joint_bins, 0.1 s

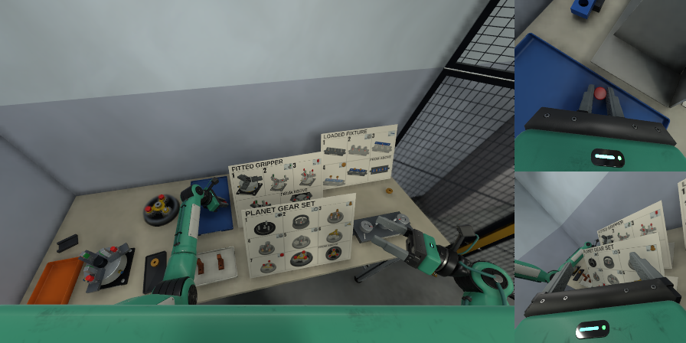R joints -30 18 36 124 -69 72 -47, 364 -342 329, 61 79 -10, 69 -58 -43, 110. L joints 18 -5 10 70 26 -71 110, 649 166 21, 34 -48 -81, -82 -57 -1, 23. Torso joints 904. Base. Camera 132 -1 833, 67 0 -75, 0 -100 0

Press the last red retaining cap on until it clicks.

128 128 128 128 128 128 128 255 128 128 128 128 128 128 128 0 128 128 128 128
